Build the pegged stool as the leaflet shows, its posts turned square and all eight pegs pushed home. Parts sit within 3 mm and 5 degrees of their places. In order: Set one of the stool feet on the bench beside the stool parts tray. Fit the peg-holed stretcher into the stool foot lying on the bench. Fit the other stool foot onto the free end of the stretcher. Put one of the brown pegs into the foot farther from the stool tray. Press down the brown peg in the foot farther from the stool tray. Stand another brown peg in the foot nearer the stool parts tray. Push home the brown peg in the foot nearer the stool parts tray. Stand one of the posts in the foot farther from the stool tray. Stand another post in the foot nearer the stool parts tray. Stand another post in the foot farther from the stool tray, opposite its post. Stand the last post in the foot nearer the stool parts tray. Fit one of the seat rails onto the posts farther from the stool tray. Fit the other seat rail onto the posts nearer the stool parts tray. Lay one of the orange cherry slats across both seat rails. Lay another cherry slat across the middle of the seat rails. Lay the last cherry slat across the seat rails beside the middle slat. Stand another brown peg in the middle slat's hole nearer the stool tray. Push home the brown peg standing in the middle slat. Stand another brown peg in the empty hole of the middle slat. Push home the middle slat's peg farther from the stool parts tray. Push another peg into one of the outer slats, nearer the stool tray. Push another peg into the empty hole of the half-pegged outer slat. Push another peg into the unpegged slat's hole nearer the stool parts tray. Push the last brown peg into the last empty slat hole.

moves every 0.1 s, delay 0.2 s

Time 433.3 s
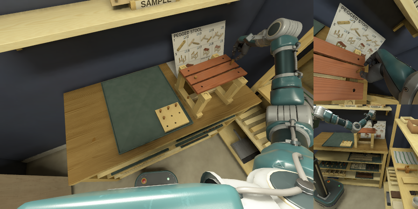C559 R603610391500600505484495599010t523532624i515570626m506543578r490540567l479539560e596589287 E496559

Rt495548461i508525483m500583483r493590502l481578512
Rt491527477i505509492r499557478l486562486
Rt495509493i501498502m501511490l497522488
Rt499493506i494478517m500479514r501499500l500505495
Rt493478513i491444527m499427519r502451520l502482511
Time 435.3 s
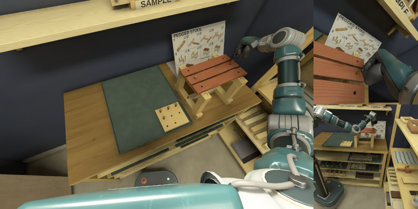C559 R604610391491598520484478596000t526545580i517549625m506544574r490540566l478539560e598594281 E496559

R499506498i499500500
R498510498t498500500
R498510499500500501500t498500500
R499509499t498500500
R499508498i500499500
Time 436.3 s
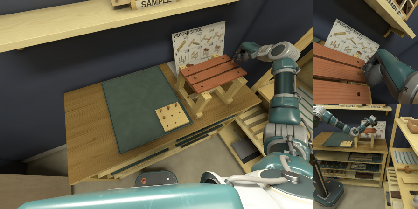C559 R604614391485594532486466593000t522544580i517549625m506544574r490540566l478539560e597600277 E496559

hold
R499509497
R499510497
R498512498
R498513498
hold
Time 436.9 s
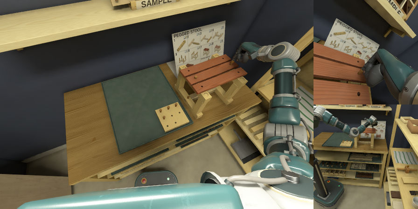C559 R605615391485594532486466593000t521544580i517547624m506544574r490540566l478539560e597600277 E496559

hold
hold
R498516498
R498520498i499502501
R498522498
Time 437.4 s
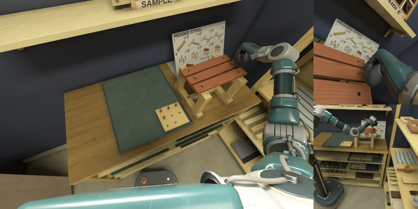C559 R605615392485593532486466593000t521544580i518547624m506544574r490540566l478539560e597600277 E496559

R498519498i499503501
R498515498499499499500i500501500
hold
hold
R498514498
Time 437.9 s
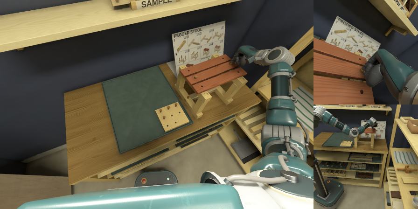C559 R605619392485593533486465593000t521544580i517549625m506544574r490540566l478539560e597601277 E496559

R498516498i500501500
R498519497
R498521498
R498524498
R498526498
R498527498i499502500
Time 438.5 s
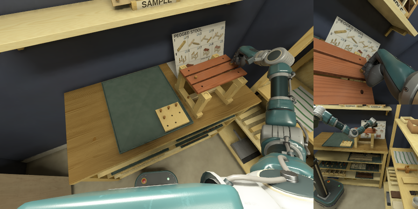C559 R605619392485593534486464592000t521544580i517548624m506544574r490540566l478539560e597602277 E496559

Ri499502500
Ri499502500
Ri499503500
hold
R498518500i499503500
R498503500i499503500
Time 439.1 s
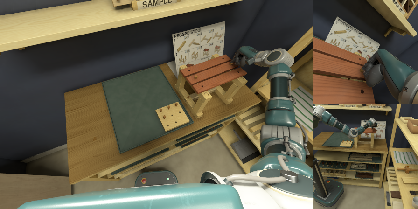C559 R606619392485593535486463592000t521544580i517549625m506544574r490540566l478539560e597602278 E496559

R496491499i499503500
R492482497498499498500i499504500
R480477491499498496500
R464479482500496493500i500501500
R452486476500495490500i500499500
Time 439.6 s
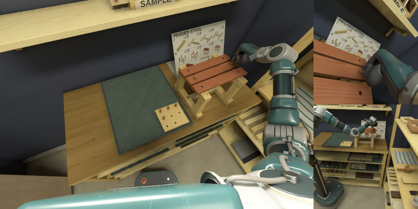C559 R603615390486594530485467593000t521544580i517549625m506544574r490540566l478539560e596600275 E496559

R447492474499494489500
R447494475499493489500i500502501
R447495475499493489500i500501500
R447495475499493489500
R446494474499493489500
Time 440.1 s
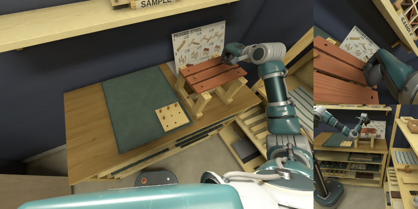C559 R581610379500596529471472592000t521544580i517548625m506544574r490540566l478539560e599603269 E496559

R446494474499493489500i500502501e492506505
R446494474500493489500i500502501
R447494475499493488500
R447494475499493488500i499501500
R448495475499494489500
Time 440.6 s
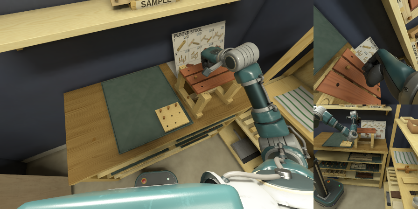C559 R555607367516594529456480588000t521544580i518547624m506544574r490540566l478539560e596605270 E496559

R450496475499494490500
R458496479499495491500
R468496484500496493500i500502501
R480497490500497496500
R490499494
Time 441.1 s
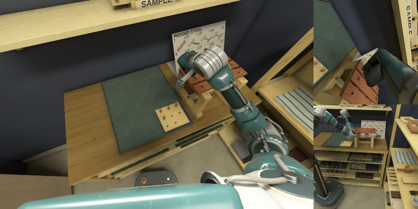C559 R533605356530590530445491583000t521544580i518545624m506544574r490540566l478539560e588607280 E496559

hold
hold
hold
hold
R499499499
Rt500501502i499504501
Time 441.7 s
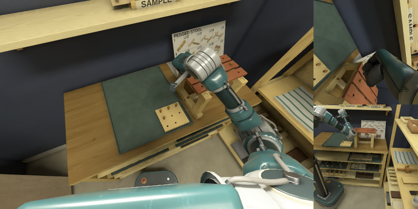C559 R529605355532590531443492582000t521544580i518547624m506544574r490540566l478539560e585608282 E496559

Rt499499518i498518504
Rt496481538i497538504
Rt495458541i498547501l501500500
Rt495448525i499542496
hold
Rt499481498
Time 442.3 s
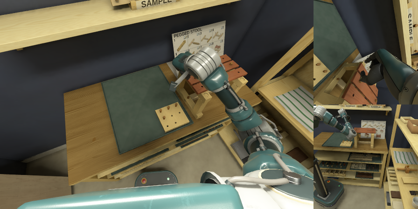C559 R529604355532590531443492582033t517518623i515588628m506544574r490540566l478539560e585608282 E496559

Rt500493498
hold
hold
Rt500499500
B501495502
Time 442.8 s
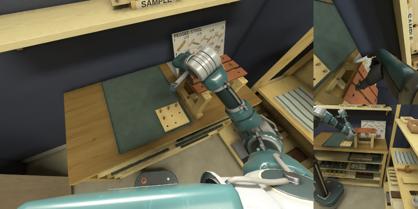C559 R529604355532590531443492582071t515489623i515606623m506544574r490540566l478539560e585608282 E496559

B503488505
B504482506
B503486504
hold
R496499497500500499500
hold
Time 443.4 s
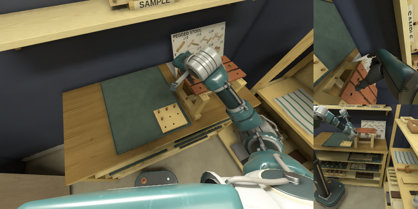C559 R530605355531590531443492582072t515488623i515606623m506544574r490540566l478539560e585607282 E496559

hold
hold
hold
hold
hold
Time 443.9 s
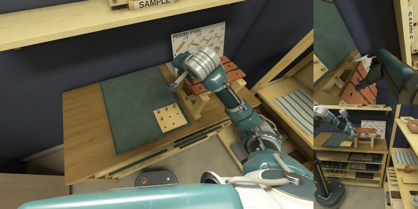C559 R529604355532590531443492582072t515488623i515606623m506544574r490540566l478539560e586608283 E496559

hold
hold
hold
hold
hold
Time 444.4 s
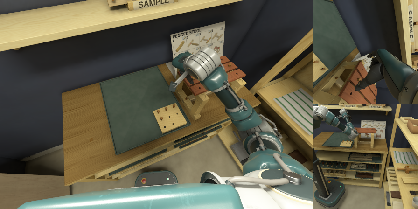C559 R529604355532590531443492582072t515488623i515606623m506544574r490540566l478539560e585608282 E496559

R499510498500501499500t500504501i500491502
R497522496501503499500t500510501i500485502
R496536495501505499500t500513501i500483501
R495544494502507499500t500512500i500487500
R495551493502507498500t500508500i500488500
R494554493502507498500i500487500
R494555493502507498500t499502498i500488500
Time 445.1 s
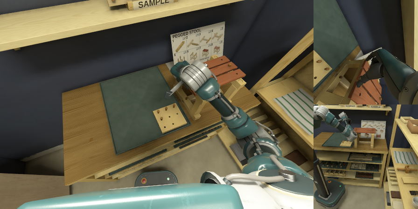C559 R529617354535589529449492585051t515500626i515587625m506544574r490540566l478539560e584613276 E496559

R494554493502508498500t500507500i501488500
R495551493502507498500t500512500i500493500
R496546494502506498500t500512500i500495500
R497537496502504499500t500511500i500496500
R497527497501503499500t500511500i500497500e495505493
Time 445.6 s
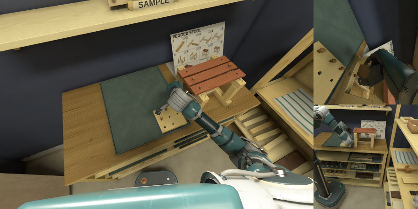C559 R527644351542587527460491591032t515510625i515570625m506544574r490540566l478539560e579622265 E496559

R498514498t500507500i500499500
Rt501507499i501491498m500500499r500500499l501500499
Rt500501500i500499500m500499500r499500500l501500500
Rt500503500i500498500m500500501r499500500
Rt501514497i502489497m500500498r500500498l500500498
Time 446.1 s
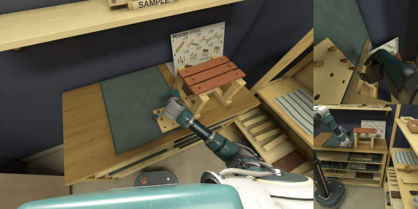C559 R526656350545586526464490593015t515524624i516566625m506544574r490540566l479539560e576625261 E496559

Rt499501500i499502500m500501500r501500500l500500499
Rt500499501l500500501
Ri498509502m500500501l500500501
hold
Rt500499500
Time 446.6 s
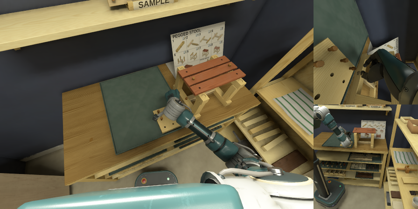C559 R526656350544586526464490593009t515530624i516563625m506544574r490540565l479539559e577625261 E496559

hold
R500500500
hold
hold
R499499499
hold
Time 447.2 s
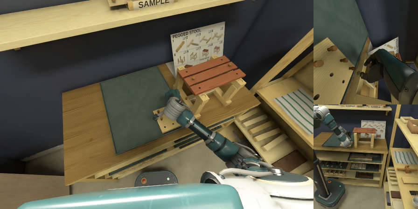C559 R526656350544586526464490593013t515527625i515566625m506544574r491540566l478539560e577625261 E496559

hold
R499508499
R498516499501501501500
R498521498
R498519499
R499516499
R499512499
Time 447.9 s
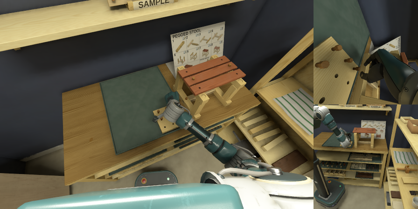C559 R526662350544586526465489593013t515527625i515566625m506544574r491540566l478539560e576625259 E496559

R499506499
R499502499
R499500499
Rt500504500i500497500
Rt500506500i501495500
Rt500506500
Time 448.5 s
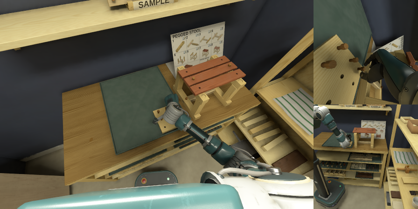C559 R526666351544586526465489593013t515527625i515566625m506544574r491540566l478539560e575626258 E496559

Rt500505500i501495500
Rt500505500i500495500
Rt500505500i500495500
Rt500507498i500494498
Rt502519492i503482492m500500497r499500498l500500498
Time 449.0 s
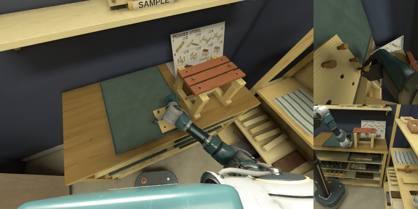C559 R526666351544586526465489593003t515534625i516560626m506544574r491540566l478539560e575626258 E496559

Rt504530485i506471485r500500497l501500497
Rt504532484i506469484m500500497
Rt504532484m500500497r500500497l501501497
Rt504532485m500500497r500500497
Rt504531485i506469484m500500497l500500498
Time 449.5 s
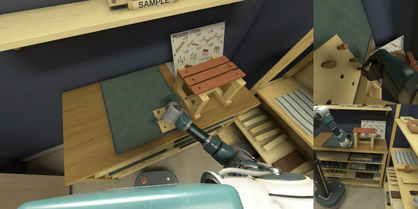C559 R526666351544586526465489593000t515536624i516558625m506544571r490540563l479539557e575626258 E496559

Rm500500497r500500497l500500498
hold
Rm500500497r500501497l500501498
R499494499
R499484499m500500497l500501498
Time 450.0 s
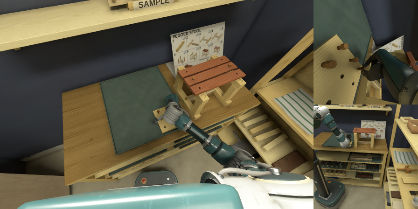C559 R526666351544586526465489593000t515536624i516558625m506544567r490540559l479540554e575626258 E496559

R500472499m500501498r499501499
R500464500
R502457500501500500500e508492511
R505450501502501501500m500500499r500501499l500501499e510491513
R508446502503502501500e510490513
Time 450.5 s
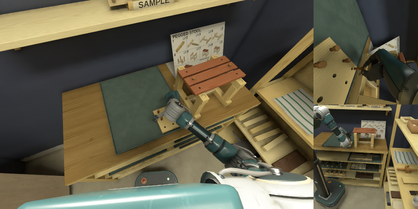C559 R526657350544586526465489593000t515536624i516558625m507545563r490541557l478541551e576625260 E496559

R509444502504502501500e508490514
R510443502504502501500e508489516
R512443502504502501500
R515444501503501501500
R520447500
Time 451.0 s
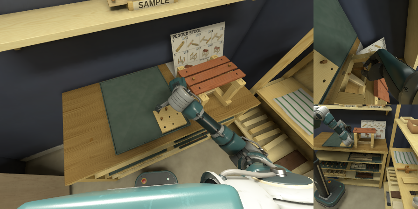C559 R530631351543585530467484593000t515536624i516558625m507545563r490542556l478542551e580621267 E496559

R529457497499498499500
R538473495495495498500
R539489493494494498500
R530501494495495498500
R517505495496497499500
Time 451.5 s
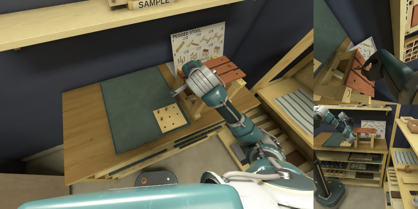C559 R543608351542585531465484592000t515536624i516558625m507545563r490542556l478542551e589612271 E496559

hold
R500501499
hold
hold
hold
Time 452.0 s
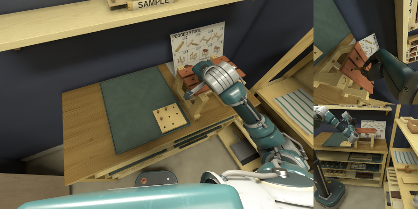C559 R551609349542587528460489591000t515536624i516558625m507545563r490542556l478542551e596608266 E496559

hold
R498499499
hold
hold
R500501498501500499500
R501503498
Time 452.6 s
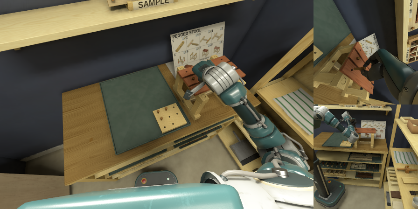C559 R551609349542586528460489591000t515536624i516558625m507545563r490542556l478542551e596608266 E496559

R501504497501500499500
R501504497
R500503498500500499500
hold
hold
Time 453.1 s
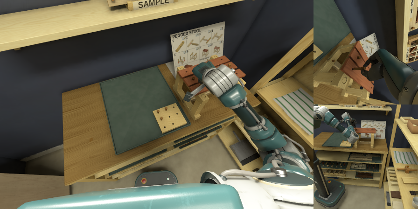C559 R552611349543586529460489591000t515536624i516558625m507545563r490542556l478542551e597608264 E496559

hold
hold
R499500500
R500501501
hold
hold
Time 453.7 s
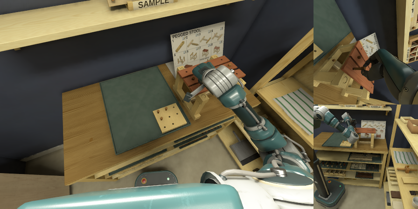C559 R552611349543586529460489591000t515536624i516558625m507545563r490542556l478542551e597608264 E496559

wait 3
R499501499
R499503499
R499504498
R499504498
R499504498
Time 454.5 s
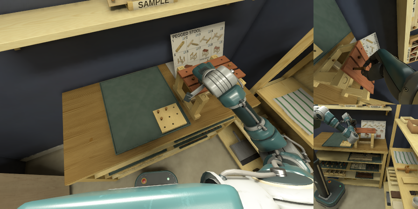C559 R553612350543586529460489591000t515536624i516558625m507545563r490542556l478542551e597608264 E496559

R499504498
R499503498
hold
hold
hold
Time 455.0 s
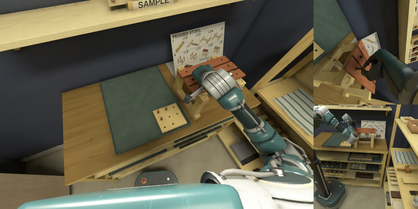C559 R553614349543586529460489591000t515536624i516558625m507545563r490542556l478542551e597608262 E496559

R499499498
R498499497
hold
R498499498
hold
hold
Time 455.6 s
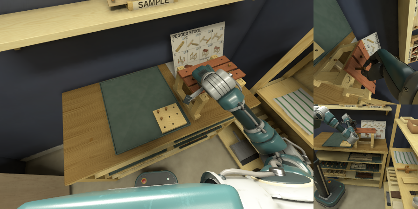C559 R553614349543585529460489591000t515536624i516558625m507545563r490542556l478542551e597608262 E496559

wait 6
R499501499
R499504498
R499506498
R499506498
R499505499
R499505499
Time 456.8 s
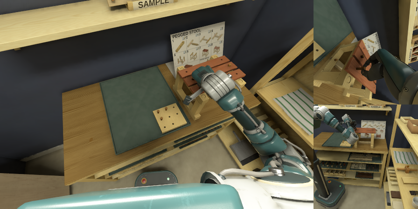C559 R553616349543586529460489591000t515536624i516558625m507545563r490542556l478542551e597609261 E496559

hold
hold
hold
R499502499
R499504499
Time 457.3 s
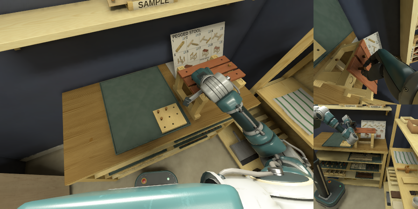C559 R553618349543586529460489591000t515536624i516558625m507545563r490542556l478542551e597609260 E496559

R498506498
R498506498
R499506498
R499506499
R499505499
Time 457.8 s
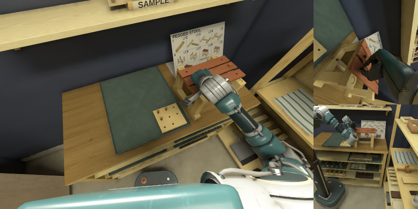C559 R552620349543586529460489591000t515536624i516558625m507545563r490542556l478542551e597610259 E496559

R499505498
R499505498
R499505499t506530486i507468483r500501500
R499505499
hold
